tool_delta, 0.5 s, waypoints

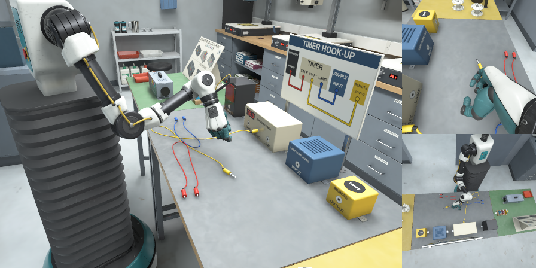R 115 486 923, 47 85 24, -2 28 -96, 16, tips 17 25 106, 17 68 108, 6 44 74, -10 41 66, -22 39 59. Base. Camera 567, 1 46 89, 100 -1 0

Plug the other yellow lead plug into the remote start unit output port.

R462605492464526522499t500500500i500501500m500499500r500500500l500500500 B500500500
